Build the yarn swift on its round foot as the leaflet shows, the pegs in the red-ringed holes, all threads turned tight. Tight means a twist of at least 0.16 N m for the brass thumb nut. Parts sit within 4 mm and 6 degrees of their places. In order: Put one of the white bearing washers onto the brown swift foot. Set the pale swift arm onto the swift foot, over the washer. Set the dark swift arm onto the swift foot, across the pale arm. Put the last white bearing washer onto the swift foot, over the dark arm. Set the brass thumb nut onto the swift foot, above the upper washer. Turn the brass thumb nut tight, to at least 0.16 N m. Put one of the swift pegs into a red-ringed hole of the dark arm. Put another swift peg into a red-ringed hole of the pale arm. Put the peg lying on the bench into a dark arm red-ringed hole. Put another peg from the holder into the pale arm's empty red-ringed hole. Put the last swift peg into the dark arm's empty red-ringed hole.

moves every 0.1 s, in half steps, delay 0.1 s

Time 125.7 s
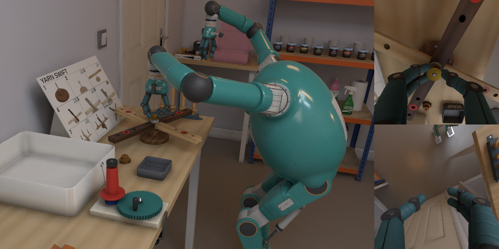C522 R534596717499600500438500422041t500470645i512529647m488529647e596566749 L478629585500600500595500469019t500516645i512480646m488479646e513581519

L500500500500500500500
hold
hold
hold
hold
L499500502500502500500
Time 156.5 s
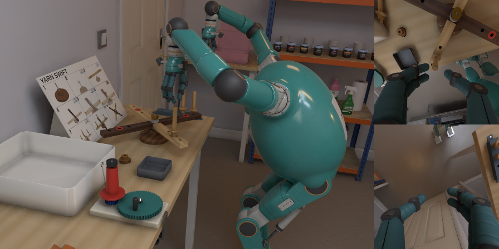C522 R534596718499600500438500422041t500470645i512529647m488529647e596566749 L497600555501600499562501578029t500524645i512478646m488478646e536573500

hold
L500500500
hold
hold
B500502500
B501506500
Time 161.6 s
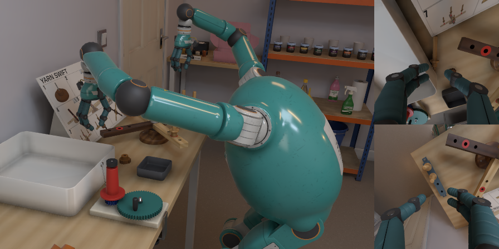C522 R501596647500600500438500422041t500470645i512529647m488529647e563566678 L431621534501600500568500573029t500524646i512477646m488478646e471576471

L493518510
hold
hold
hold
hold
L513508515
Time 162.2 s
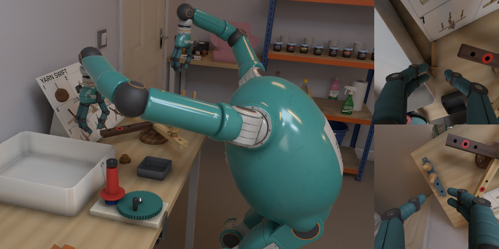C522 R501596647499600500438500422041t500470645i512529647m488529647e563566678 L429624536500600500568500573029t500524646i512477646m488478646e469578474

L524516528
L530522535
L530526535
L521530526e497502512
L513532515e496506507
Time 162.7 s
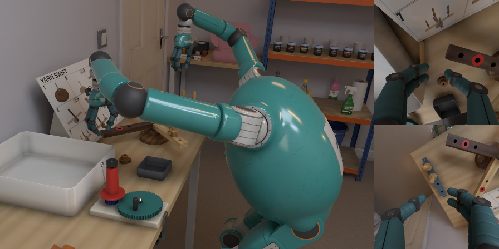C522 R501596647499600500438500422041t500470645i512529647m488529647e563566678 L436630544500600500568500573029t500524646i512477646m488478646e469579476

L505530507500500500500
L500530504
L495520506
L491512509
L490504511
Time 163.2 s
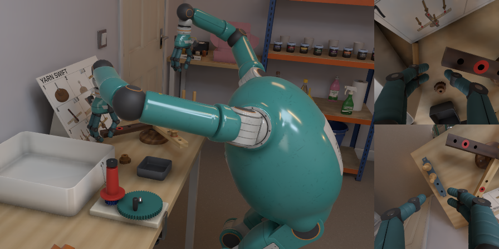C522 R501596647499600500438500422041t500470645i512529647m488529647e563566678 L436636546500600500568500573029t500524646i512477646m488478646e468582478

L489502513
L489500513
L489500513
L491500513
L491500513
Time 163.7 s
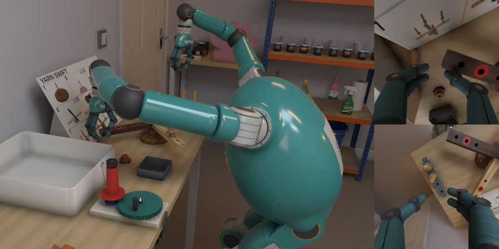C522 R501596647499600500438500422041t500470645i512529647m488529647e563566678 L433637549500600500568500573029t500524646i512477646m488478646e467582482

L491500513
L491500513
L490498511
L493500510
L494500508
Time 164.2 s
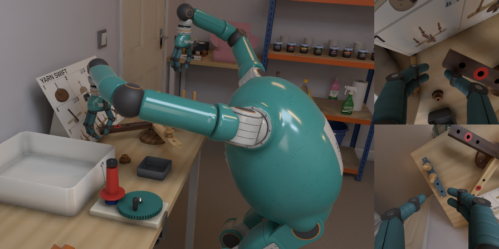C522 R501596647499600500438500422041t500470645i512529647m488529647e563566678 L431637552500600500568500573029t500524646i512477646m488478646e466583486

L495500506
L497500501497500501500
L498500495496500500500
L495500487491500500500
L491500478484498501500
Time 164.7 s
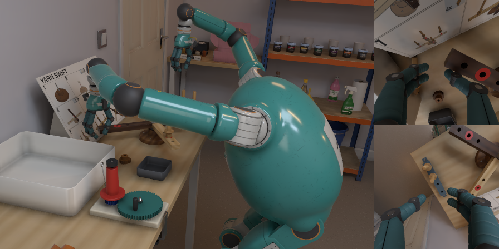C522 R501596647499600500438500422041t500470645i512529647m488529647e563566678 L430637552500600498568502573029t500524646i512477646m488478646e466583489

L489498472481498502500
L488498470479498503500
L488500470479498503500
L489500472479498501500
L494500477484500501500
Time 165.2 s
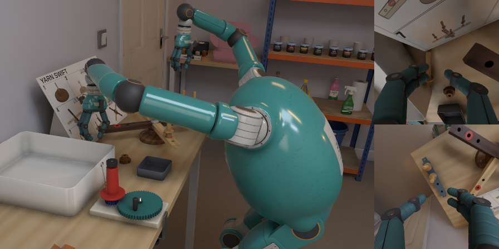C522 R501596647499600500438500422041t500470645i512529647m488529647e563566678 L427637545498598480566516573029t500524646i512477646m488478646e466582492

L495500484488500501500
L496500489493500501500
L498500495496500500500
hold
hold
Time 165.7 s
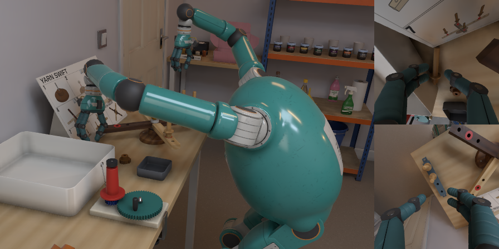C522 R501596647499600500438500422041t500470645i512529647m488529647e563566678 L425637541498596472566523571029t500524646i512477646m488478646e466581494

L498508499
L497516496
L498524495499498497500
L497528492
L497532492
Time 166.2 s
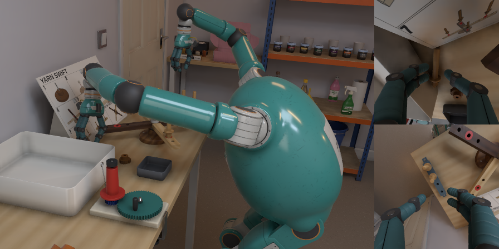C522 R501596647499600500438500422041t500470645i512529647m488529647e563566678 L425640540499596471566522572029t500524646i512477646m488478646e466583494

L498530490
L499526493501500498500
L499522493
L500518496
L500512496
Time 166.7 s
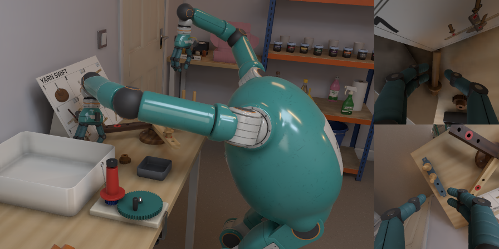C522 R501596647499600500438500422041t500470645i512529647m488529647e563566678 L425647538500596472566521572029t500524646i512477646m488478646e465586492

L499508497
hold
L500502500
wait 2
Lt500495500i500504500m500504500
hold
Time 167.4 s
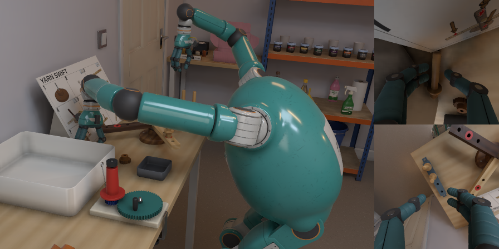C522 R501596647499600500438500422041t500470645i512529647m488529647e563566678 L425649538500596472566521572029t500524646i512477646m488478646e465587492

Lt500495500i500504500m500505500
Lt500495500i500504500m500504500
Lt500495500i500504500m500504500
Lt500495500i500504500m500505500
Lt500495500i500504500
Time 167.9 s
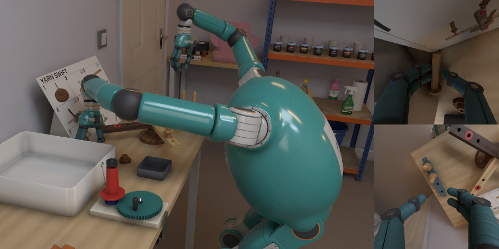C522 R501596647499600500438500422041t500470645i512529647m488529647e563566678 L425649538500596472566521572017t500517646i512482646m488483646e465587492

Lt500495500i500504500m500505500
Lt500499500i500501500m500501500
Lt500493497i500505498m500505498
Lt500487493i500510496m500510495
Lt500482491i500513495m500514494
Lt500484492m500513495
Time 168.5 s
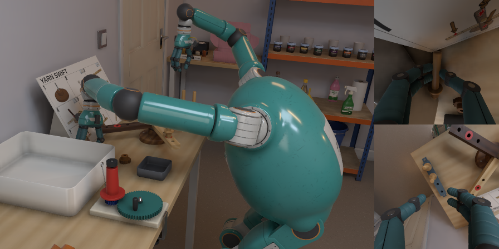C522 R501596647499600500438500422041t500470645i512529647m488529647e563566678 L425649538500596472566521572010t500513646i512486646m488486646e465587492

Li500513495
Lt500484493m500513495
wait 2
L500490504
L500478509
L503468513
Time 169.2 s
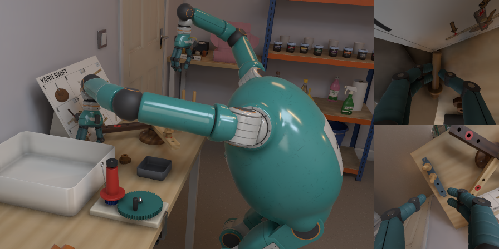C522 R501596647499600500438500422041t500470645i512529647m488529647e563566678 L425649538500596471566521572008t500511645i512486646m488487646e465587492

L504466515t500494497i500506498m500506498
L504462515503500504500t500494497i500505498m500506498
L503460517508502506500t500506504i500497503m500497503
L502472510509502504500t500504504i500499503m500499503
Lm500500502
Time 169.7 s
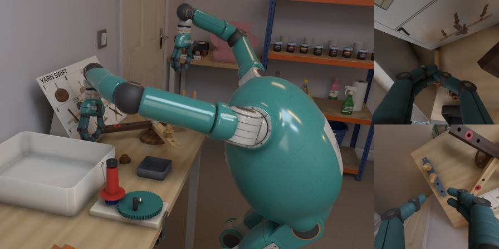C522 R501596647500600500438500422041t500470645i512529647m488529647e563566678 L425639542498597474566521572000t500502642i512493644m488494644e466583493

L500500500500500500500i500503501m500503501
Lt500498499i500502499m500503499
Lt500491496i500507497m500508497
Lt500490495i500507496m500508496
Lt500499499i500499499m500499499
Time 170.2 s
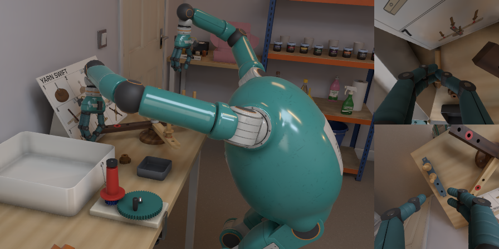C522 R501596647500600500438500422041t500470645i512529647m488529647e563566678 L426638542497597476566520572000t500505645i512494646m488495646e466582493

Lt500513501i500488501m500488500
Lt500520502i500483502m500483501
Li500485501m500484501
hold
Lt500504500
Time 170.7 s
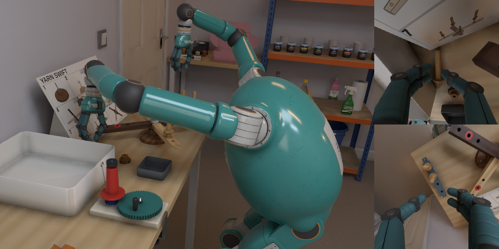C522 R501596647499600500438500422041t500470645i512529647m488529647e563566678 L426638542497597476566520572021t500520646i512481647m488482646e466582493

hold
hold
hold
L502506496504496497500
L506512492504494495500
L508518488506490492500
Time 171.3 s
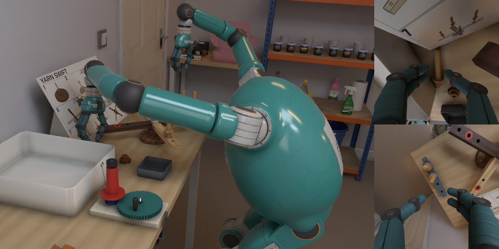C522 R501596647499600500438500422041t500470645i512529647m488529647e563566678 L426638542498597477566519573029t500524646i512478646m488477647e466582492

L509524487506490492500
L509528487506490492500
L508528488505492494500
L504528491504496497500
L503526495
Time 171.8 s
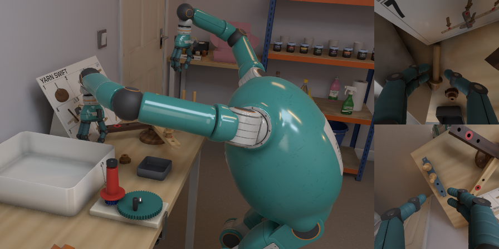C522 R501596647499600500438500422041t500470645i512529647m488529647e563566678 L428644539506598482561511579029t500524646i512478646m488477647e466586487

L502522496
L501516498
L501510498
L501506498
hold
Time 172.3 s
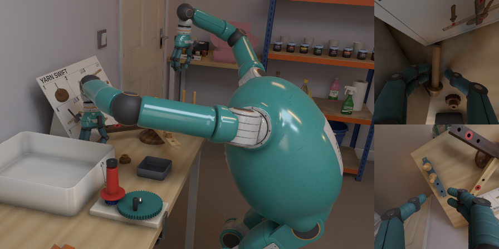C522 R501596647499600500438500422041t500470645i512529647m488529647e563566678 L429650538506598483560510579029t500524646i512478646m488477647e465589486

hold
hold
Lt500494500i500504500m500505500
hold
Lt500494500i500504500m500505500
Lt500494500i500505500m500505500
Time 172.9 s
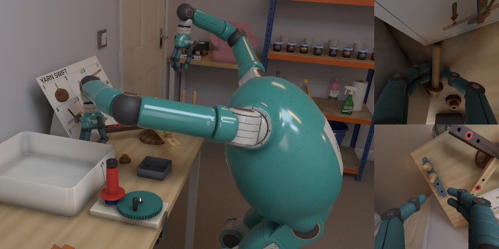C522 R501596647499600500438500422041t500470645i512529647m488529647e563566678 L429650538506598483560510579021t500519646i512481646m488481647e465589485

Lt500495500m500505500
Lt500494500i500505500m500505500
Lt500499500i500505500m500501500
Lt500496498i500502499m500503499
L500502500t500491496i500505498m500507497
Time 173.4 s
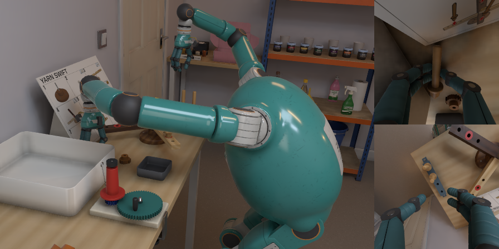C522 R501596647499600500438500422041t500470645i512529647m488529647e563566678 L429650538506598483560510579013t500515646i512485647m488484647e465589485

Lt500486494i500508496m500510496
Li500509496m500510496
Lt500487494i500510496m500511496
hold
hold
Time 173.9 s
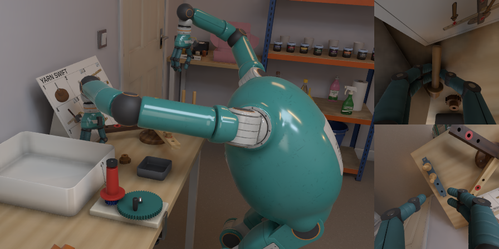C522 R501596647499600500438500422041t500470645i512529647m488529647e563566678 L429650538506598483560510579011t500513645i512485646m488485647e465589485

L499490502
L499478506
L500468509
L499466511
L499464511503500504500
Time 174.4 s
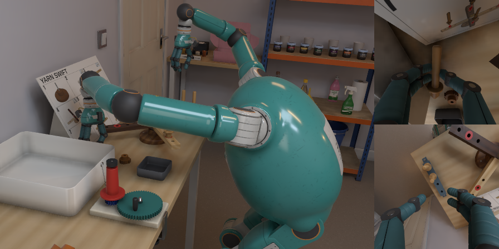C522 R501596647499600500438500422041t500470645i512529647m488529647e563566678 L429645539506598483560510579011t500513645i512485646m488485647e465587487

L501462512506502505500
L503458513512504508500
L504456515516504512500
L504456515517506515500
L505456516519506516500
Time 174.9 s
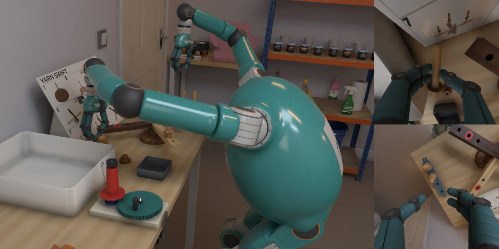C522 R501596647499600500438500422041t500470645i512529647m488529647e563566678 L429634543498600492561507579011t500513645i512485646m488485647e467582484

L507458517522506515500
L509460518523506516500
L509464518524508519500
L511466519524508519500
L513468520524508519500e517488457
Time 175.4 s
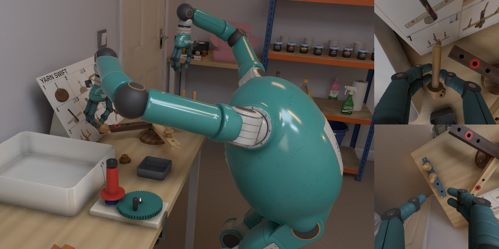C522 R501596647499600500438500422041t500470645i512529647m488529647e563566678 L431624548484598511565502576011t500513645i512485646m488485647e469579474

L513470520526508519500e517492457
L514472518527508522500
L514476518527508522500
L514480520528508520500
L514482520528508520500
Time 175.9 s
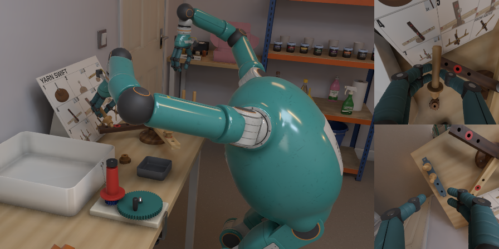C522 R501596647499600500438500422041t500470645i512529647m488529647e563566678 L434616554468588536571497571011t500513645i512485646m488485647e474578462

L515486519527508522500
L515490519527508522500
L515494519527510522500
L513496520529510523500
L512498517528508520500
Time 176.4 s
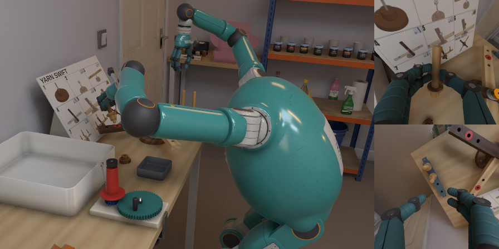C522 R501596647499600500438500422041t500470645i512529647m488529647e563566678 L438612560455565561578495563011t500513645i512485646m488485647e477582452

L512500517528508520500
L512502517527508522500
L511504514525508521500
L509506513524508519500
L509506513524508519500
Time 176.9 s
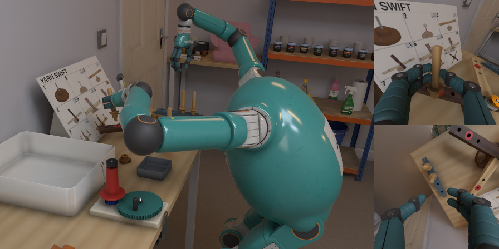C522 R501596647499600500438500422041t500470645i512529647m488529647e563566678 L441612565450539577583496556011t500513645i512485646m488485647e480590446

L507508512524508519500
L506508510523506518500
L506508510521506517500e504576497
L505508509519506516500e506592501
L503508508517506515500e512610508
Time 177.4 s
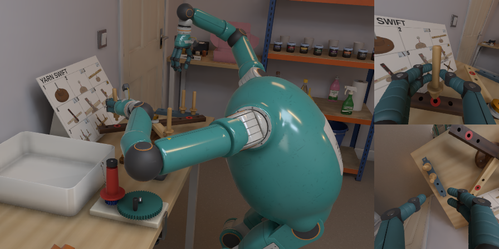C522 R501596647499600500438500422041t500470645i512529647m488529647e563566678 L444613568452514586587498549011t500513645i512485646m488485647e481606443

L500508504514504512500e517610511
L500502500510502507500e514570507
L500502500t500488495
hold
L499500502500500500500
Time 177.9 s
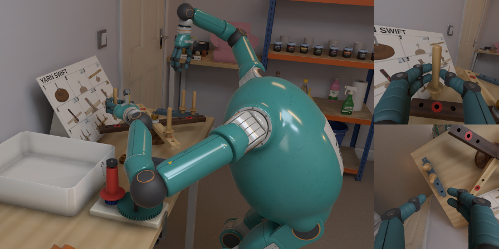C522 R501596646499600500438500422041t500470645i512529647m488529647e563566678 L443613568452502588588501548011t500513645i512485646m488485647e484625444

hold
hold
hold
hold
L498496499500500500500
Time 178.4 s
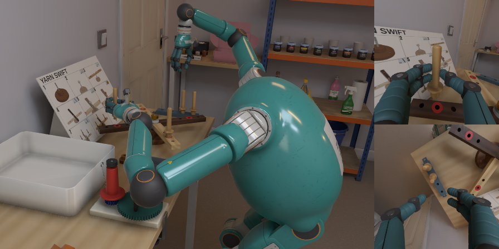C522 R501596647499600500438500422041t500470645i512529647m488529647e563567678 L443612568452502588588501548011t500513645i512485646m488485647e484625444

L496488498
L497482496
L497484496
L499492497
hold
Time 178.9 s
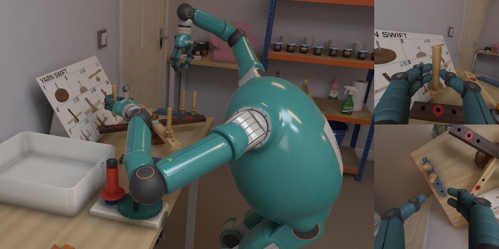C522 R501596647499600500438500422041t500470645i512529647m488529647e563567678 L443609567452502588588501548011t500513645i512485646m488485647e483623443

hold
hold
L500492500
L503482499498500499500e497490501
L504472500496500498500e495486502
L507464499496500498500e493480501
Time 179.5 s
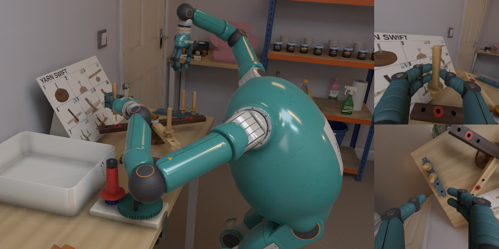C522 R501596647499600500438500422041t500470645i512529647m488529647e563566678 L443607567452503588588501548011t500513645i512485646m488485647e483621443

L507454499496500498500e490472502
L507446499495500497500e489460504
L507446499495500497500e490452502
L507450499496500498500e493452501
L504464500497500496500
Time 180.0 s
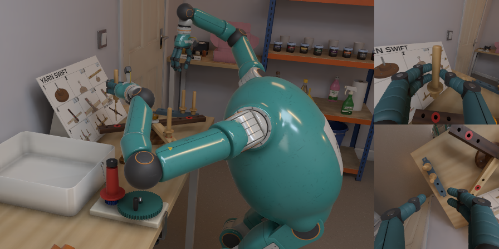C522 R501596647499600500438500422041t500470645i512529647m488529647e563566678 L445595567452507588588502548011t500513645i512485646m488485647e480613444

L504474500
L503488499
hold
hold
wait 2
L506504505500504500500
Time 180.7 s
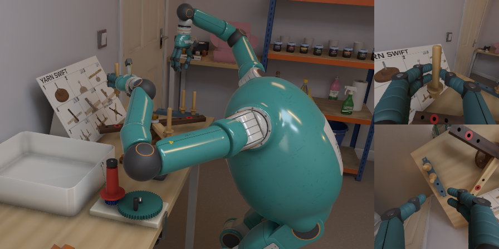C522 R501596647499600500438500422041t500470645i512529647m488529647e563567678 L446589566452509587588501548011t500513645i512485646m488485647e480607444

L516510512500508500500
L526516519500514500500
L537522525500522500500
L546526529502528501500
L557526530502532501500
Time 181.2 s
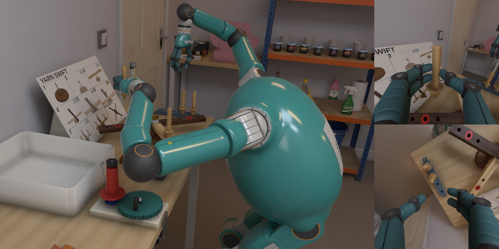C522 R501596647499600500438500422041t500470645i512529647m488529647e563567678 L453593571464509593593501536011t500513645i512485646m488485647e479608445

L564524529502534501500t500489496m500512495
L561516525502534501500
L553510519502530501500
L542502514502524501500e498456504
L533498510500520500500e499456502
